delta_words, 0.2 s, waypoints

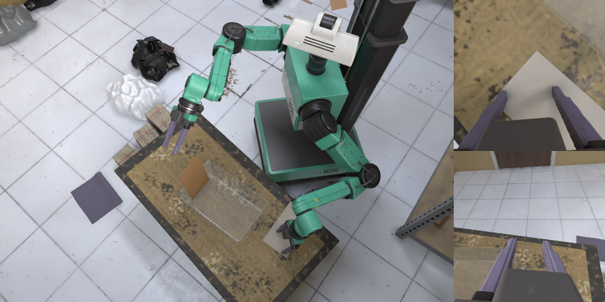R -232 1022 534, -43 60 -67, -77 14 62, 40. L 157 1302 272, -28 96 -5, -16 0 99, 70. Camera 1618, -3 89 45, 100 4 0

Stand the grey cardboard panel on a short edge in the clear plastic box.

R near 1 tipaway 0 L right 11 down 3 near 20 cw 8 tipleft 5 open 1
